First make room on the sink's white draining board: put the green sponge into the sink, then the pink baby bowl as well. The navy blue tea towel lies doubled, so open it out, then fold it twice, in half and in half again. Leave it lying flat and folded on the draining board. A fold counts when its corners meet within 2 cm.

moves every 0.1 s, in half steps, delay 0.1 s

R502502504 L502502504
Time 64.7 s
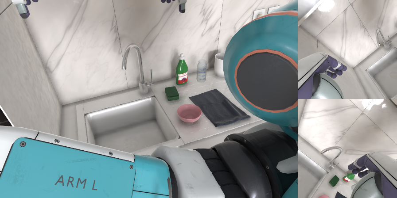C537 R514535404500600501468499595093t515490622i521603619m504605623r487605619l472601598e600520388 L441519358500600500532500405093t515510622i521397619m504395623r487394619l472399598e453523273

R502506504 L502504504
R502514504e487510500 L502512504e495518496
R502524504e486524501 L502522504e497528497
R502534504e484534500 L502532507e497540497
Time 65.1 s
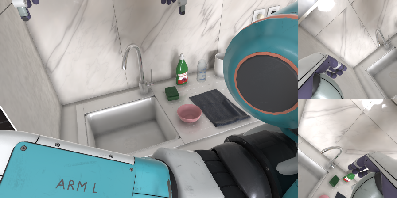C537 R514537404500600501468499595093t515490622i521603619m504605623r487605619l472601598e600521388 L441521357500600500532500405093t515510622i521397619m504395623r487394619l472399598e453524273

R502542504e486540501 L502540507e494546498
R502552504e488546505 L502550504e491554495
R502556504e489546507 L502554504e490558494
R502548504e487542502 L502548504e493552496
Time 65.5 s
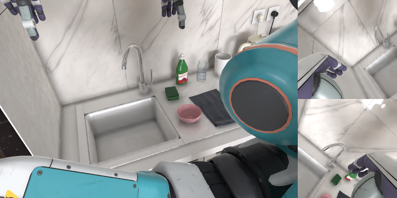C537 R514547404500600501468499595093t515490622i521603619m504605623r487605619l472601598e600530390 L441530358500600501532500405093t515510622i521397619m504395623r487394619l472399598e452532273

R503542505e487540500 L502542504e494548498
R503542505e487540500 L502540504e496548499
R502544504e486540501 L502542504e493550499
R502540504e486538501 L502540504e493548499
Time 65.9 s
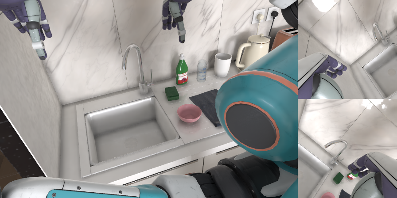C537 R514556404500600501468499595093t515490622i521603619m504605623r487605619l472601598e600540391 L441540358500600500532500405093t515510622i521397619m504395623r487394619l472399598e452542273

R502542504e487538500 L502542504e494548498
R502544504e487540500 L502544504e494550498
R502546504e487542502 L503544505e493552499
R502542504e486538501 L502540504e494548500
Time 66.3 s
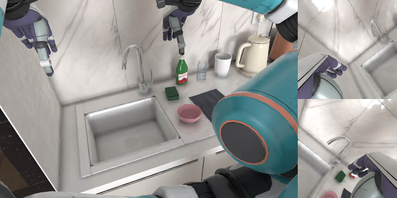C537 R514566404500600501468499595093t515490622i521603619m504605623r487605619l472601598e599550393 L441549358500600500532500405093t515510622i521397619m504395623r487394619l472399598e451552273

R502542504e486538501 L502540504e494548500
R502544504e487540502 L502544504e493552499
R502544504e487540502 L502544504e493552499
R502544504e487540502 L502542504e493550499
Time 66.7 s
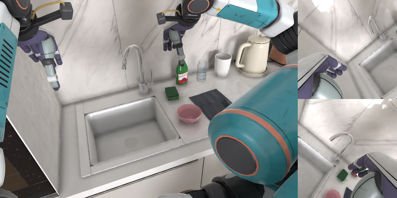C537 R514575405500600501468499595093t515490622i521603619m504605623r487605619l472601598e599560394 L441559358500600501532500405093t515510622i521397619m504395623r487394619l472399598e451561274

R503542503e486538504 L502540504e493550502
R503542503e486540504 L503542503e492550501
R503542503e486538504 L503542503e493550499
R502538501e486536501 L500538503e494548500
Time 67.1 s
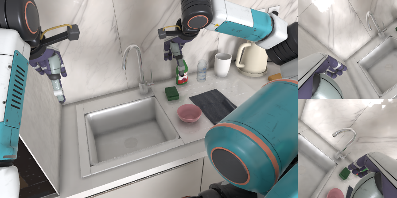C537 R514584405500600501468499595093t515490622i521603619m504605623r487605619l472601598e598569396 L441568358500600500532500405093t515510622i521397619m504395623r487394619l472399598e450571274

R502528501e484532497 L502528501e499542504
R502518501e484522497 L503516503e499530502
L503508503
L504502501
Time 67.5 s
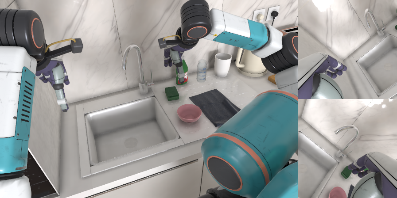C537 R514589404500600501468499595093t515490622i521603619m504605623r487605619l472601598e597577397 L441572358500600501532500405093t515510622i521397619m504395623r487394619l472399598e451579275

hold
hold
R503506505 L500504506
hold
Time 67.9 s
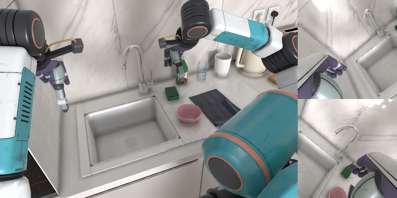C537 R514589404500600501468499595093t515490622i521603619m504605623r487605619l472601598e597577397 L441572358500600501532500405093t515510622i521397619m504395623r487394619l472399598e450579275

R500504503
R496508502496498502500
R487516500490494505500
R481520497485490508500e490508505
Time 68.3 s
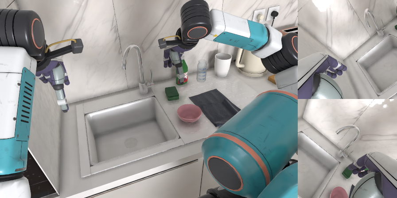C537 R513590404499600499467501594093t515490622i521603619m504605623r487605619l472601598e597577397 L441572357500600501532500405093t515510622i521397619m504395623r487394619l472399598e450579275

R475524495481488510500e492510506
R469526490477488515500e489516509
R462530486472486518500e488522514
R457530482466484521500e490528518
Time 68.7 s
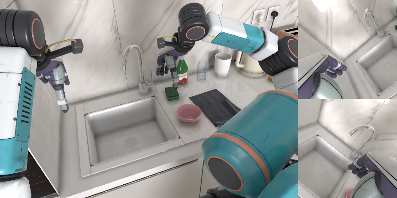C537 R506595400491598483458512590093t515490622i521603619m504605623r487605619l472601598e597580399 L441573357500600501532500405093t515510622i521397619m504395623r487394619l472399598e450579275

R456526478462484526500e492530519
R453522476457484529500e493534520
R449514473452486532500e490536521
R448504475446488536500e492542522
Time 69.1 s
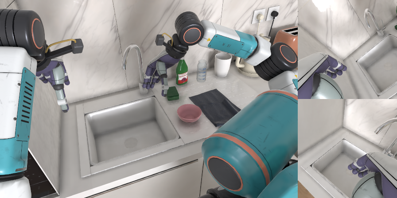C537 R495599393477585453443527578093t515490622i521603619m504605623r487605619l472601598e597588404 L441572358500600501532500405093t515510622i521397619m504395623r487394619l472399598e450579275

R450494482442492540500e492550525
R453482487438496542500e493552523
R457468498434502544500e495554522 L502500501
R458462525429508544500e495562522 L501502508
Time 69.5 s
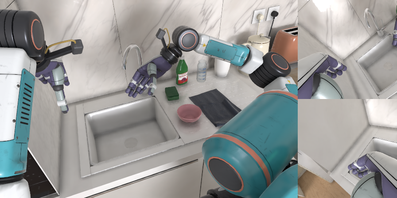C537 R483594387460547421429539559093t515490622i521603619m504605623r487605619l472602598e596598409 L441572356500600501532501405093t515510622i521397619m504395623r487394619l472399598e451579274

R463458553424514546500e496564520 L501504511
R472458576421522543500e499564517 L502502507
R480464601418528541500e501566514
R488480629417534540500e497570513 L502500504
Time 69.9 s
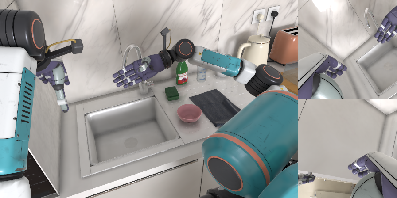C537 R475583399444483419422544545093t515490622i521603619m504605623r487605619l472602598e597612414 L441573358500600500531500405093t515510622i521397619m504395623r487394619l472399598e450579275

R499502653415540536500e499572510 L502502504
R510530674410546529500e505568507
R527550688403548522500e512562502
R546570691394546520500e513552500
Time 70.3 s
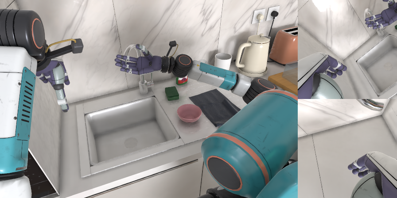C537 R475582435437429470423552538093t515490622i521603619m504605623r487605619l472602598e599628417 L441573358500600500532500405093t515510622i521397619m504395623r487394619l472399598e451579275

R559576678391538521500
R564580654391530521500
R568576628396526524500e513508500
R567578604401522524500e513504500
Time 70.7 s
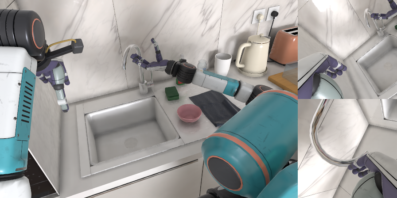C537 R488598474451427548421560511093t515490622i521603619m504605623r487605619l472602598e603637417 L441573358500600500532500405093t515510622i521397619m504395623r487394619l472399598e450579275

R562586584404520524500e513502500
R560592566408520522500e513500500
R555594549412520520500
R551590533418518520500
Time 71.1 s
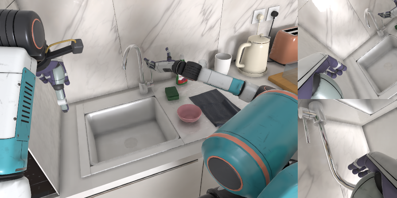C537 R502619492472473592411544486093t515490622i521603619m504605623r487605619l472602598e607638417 L441573358500600500532500405093t515510622i521397619m504395623r487394619l472399598e450579275

R545586515422518518500
R541582504426516516500e507500501
R535574496433514514500e510494501
R530564489440514512500e508496499
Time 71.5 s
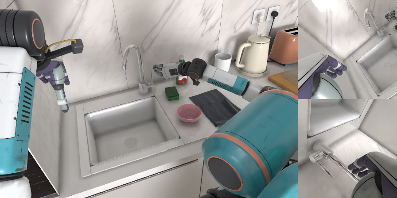C537 R512639495485526595404521479093t515490622i521603619m504605623r487605619l472602598e611639417 L441573358500600500532500405093t515510622i521397619m504395623r487394619l472399598e450579275

R525556482445512509500e507498498
R522548480452510507500e503498500
R520540480458508506500e503500500
R515532482466508506500e502500501
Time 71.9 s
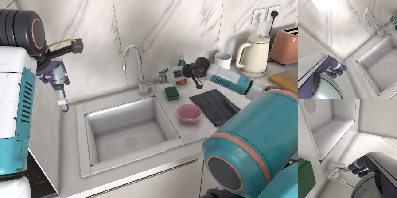C537 R518651489490560580402506483093t515490622i521603619m504605623r487605619l472602598e613639416 L441573358500600500532500405093t515510622i521397619m504395623r487394619l472399598e450579275

R512524486473506504500e500498500
R509516489479504503500
R507510495487502502500
R504508498494502500500
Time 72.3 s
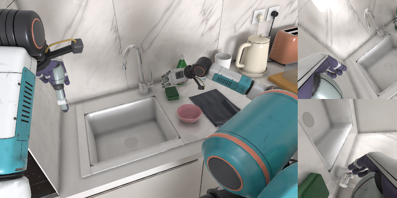C537 R520656485491573567401500486093t515490622i521603619m504605623r487605619l472602598e615639416 L441573358500600500532500405093t515510622i521397619m504395623r487394619l472399598e450579275

R502506501
hold
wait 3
R502504507
hold
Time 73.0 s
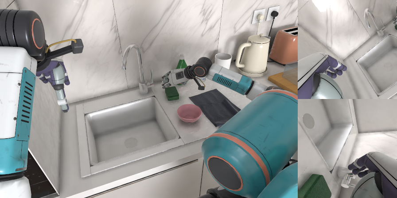C537 R520656485491574567401500487093t515490622i521603619m504605623r487605619l472602598e615639416 L441573358500600500532500405093t515510622i521397619m504395623r487394619l472399598e450579275

hold
hold
R499522517t500502500i500498501m500498500r500498500l500498501
R494544532t500506501i500497501r500495500l500496502
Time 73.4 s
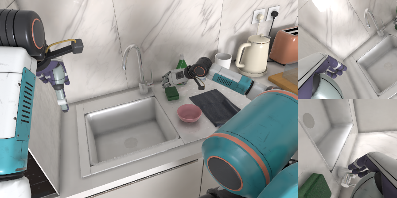C537 R520657486491574567401500487093t515490622i521603619m504605623r487605619l472602598e615639416 L441573358500600500532500405093t515510622i521397619m504395623r487394619l472399598e450579275

R491564542t501522502i500490503m500494501r500494500
R491572545t500501500i500498501m500498500r500499500l500501500
R493570539t500499499i500498501m500496500r500498500l501500500
R495562530t500497498i500497500m500497499r500496500l500499501
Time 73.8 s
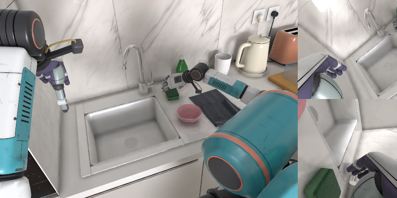C537 R518668493491574566401500487080t515503624i521597621m504601623r488600620l472598600e608644416 L441573358500600500532500405093t515510622i521397619m504395623r487394619l472399598e450579275

R498546521t500501499i500496501m500496500
R500534513t500502500m500495500r500496500
R502518507t500505500i500497501m500498500l500497502
R502508504t500501500i500499500m500498500
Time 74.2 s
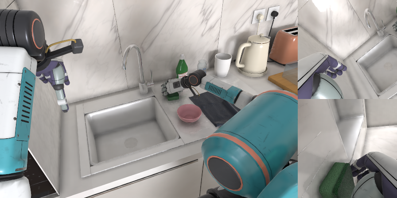C537 R518679498491574567401500487080t515500622i521594622m504596623r488596620l472597601e603649415 L441573358500600501532500405093t515510622i521397619m504395623r487394619l472399598e450579275

hold
Ri500501500
Rt500501500i500498500m500499500r500499500l500499500
Rt500505500i500495501m500495500r500496500l500496502
Rt500508500i500492501m500492500r500492500l501494502
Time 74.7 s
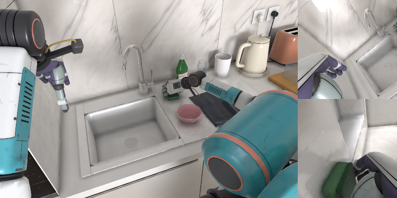C537 R518679498491574567401500487076t515502622i521592622m504594623r488594620l472594602e603649415 L441573358500600500532500405093t515510622i521397619m504395623r487394619l472399598e450579275

Rt500510500i500491501m500490500r500490500l501494502
Rt500509500i500495500m500494500r500490500l500493502
Rt500507500i500496500m500495500r500496500l500494502
Ri500496500m500495500r500497500l500495502
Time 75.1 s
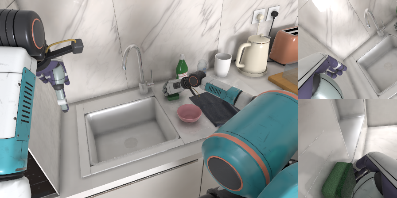C537 R518679498491574567401500487059t515510622i521584623m504585623r488583620l472586605e603649415 L441573358500600500532500405093t515510622i521397619m504395623r487394619l472399598e450579275

Rt500501500l500501500
Rt500503500l500499500
Ri500501500m500499500
Rt500509499i500497500m500497499r500495500l500495501
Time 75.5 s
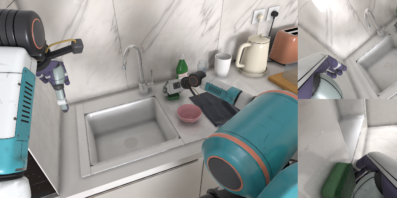C537 R518679498491574567401500487057t515510623i521582623m504582623r488581620l472583606e603649415 L441573358500600500532500405093t515510622i521397619m504395623r487394619l472399598e450579275

Rt501516498i500492500m500495499l500495501
Rt501520496i500489500m500493499r500495500
Rt501518496i500490499l500498501
Rt501515497m500494499r500496500l500498501
